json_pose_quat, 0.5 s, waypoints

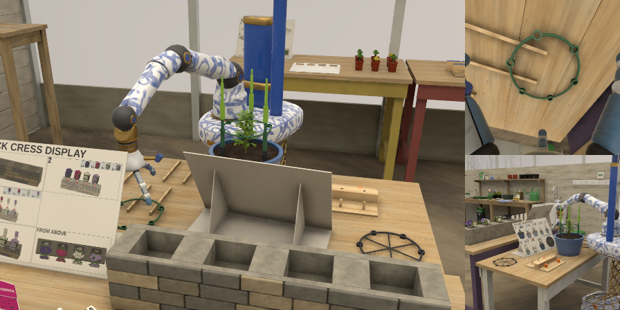R 663 51 87, -5 0 -100, 98 17 -5, 142, tips 0 -108 127, 96 55 128, -94 54 130. Base. Camera 1568 1064 769, -76 -53 -39, -57 82 0
{"arm": {"position": [0.663, 0.051, 0.087], "rotation": [0.020, -0.645, -0.763, 0.018], "gripper": 0.142, "thumb": [0.000, -0.108, 0.127], "index": [0.096, 0.055, 0.128], "middle": [-0.094, 0.054, 0.130]}, "base": [0.000, 0.000, 0.000]}

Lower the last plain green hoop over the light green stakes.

{"arm": {"position": [0.668, 0.049, 0.050], "rotation": [0.015, -0.646, -0.763, 0.015], "thumb": [0.000, -0.109, 0.127], "index": [0.095, 0.055, 0.129], "middle": [-0.095, 0.055, 0.129]}}
